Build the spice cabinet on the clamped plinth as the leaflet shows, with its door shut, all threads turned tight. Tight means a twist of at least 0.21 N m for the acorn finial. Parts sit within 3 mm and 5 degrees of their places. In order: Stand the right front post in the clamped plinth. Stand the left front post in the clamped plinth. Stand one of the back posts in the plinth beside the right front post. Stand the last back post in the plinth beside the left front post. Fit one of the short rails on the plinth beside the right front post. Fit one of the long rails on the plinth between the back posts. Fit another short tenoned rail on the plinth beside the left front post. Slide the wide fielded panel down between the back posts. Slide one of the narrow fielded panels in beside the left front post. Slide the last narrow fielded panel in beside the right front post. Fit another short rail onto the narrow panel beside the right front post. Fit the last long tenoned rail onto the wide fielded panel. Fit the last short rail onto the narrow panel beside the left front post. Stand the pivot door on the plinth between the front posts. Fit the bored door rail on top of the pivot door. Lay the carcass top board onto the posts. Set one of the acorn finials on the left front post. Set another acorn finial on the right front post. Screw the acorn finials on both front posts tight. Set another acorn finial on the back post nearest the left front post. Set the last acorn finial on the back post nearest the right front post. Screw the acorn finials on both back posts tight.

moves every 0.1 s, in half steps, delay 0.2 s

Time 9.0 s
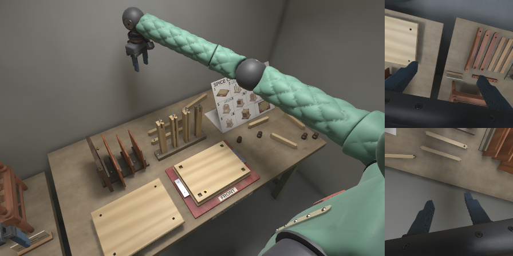C548 R446651478498600505452503412056e562624426 L387662284500600500415500447110e430632167

R506496499
R506490501502496501500
R508480503505492503500e488480497
R510468504509486505500e501472506
R512460503511482505500e506466509
R516458501511478505500e516464512
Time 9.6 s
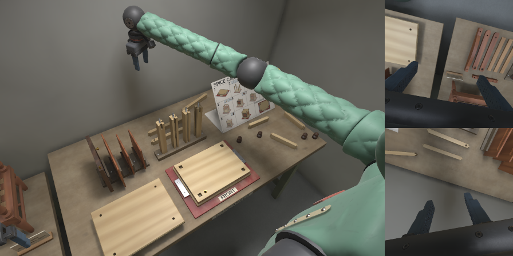C548 R446649479496600507456505410056e563623427 L387662284500600500415500447110e430632167

R520458498514472504500e526458519
R526462495513468501500e534456521 Le491488506
R532470489512466500500e540454522
R543480484510462499500e552452525 Le491488506
R554494481509460496500e561448526
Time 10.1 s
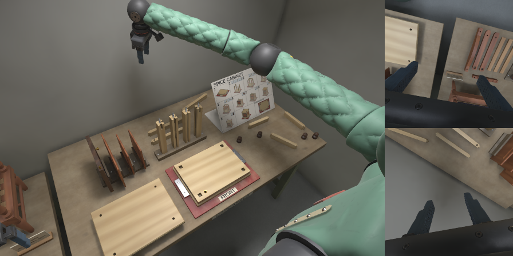C548 R452639478490598518482516403056e578611437 L387662284500600500415500447110e430632167

R564510476507460493500e565450524
R575524474504462490500e565454521
R584538470499464490500e568456519
R595550467496464488500e572458516
R601554466491468488500e574464513
